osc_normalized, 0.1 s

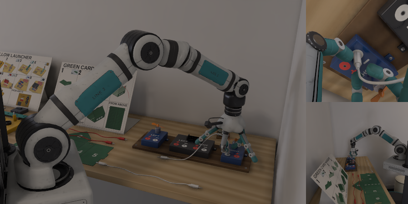R 719 106 60, 1 4 -100, 82 57 3, 28, tips 0 -22 133, 111 -36 131, 13 18 132, -13 18 132, -111 -36 131. Base. Camera 42 -788 617, 36 87 -33, 93 -37 3

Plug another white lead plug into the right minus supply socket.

[-0.002, -0.001, 0.056, -0.006, -0.027, -0.007, 0.43, 0.000, -0.021, 0.006, 0.000, 0.000, 0.000, 0.012, 0.019, 0.006, -0.012, 0.016, 0.006, 0.000, 0.000, 0.000, 0.000, 0.000, 0.000]
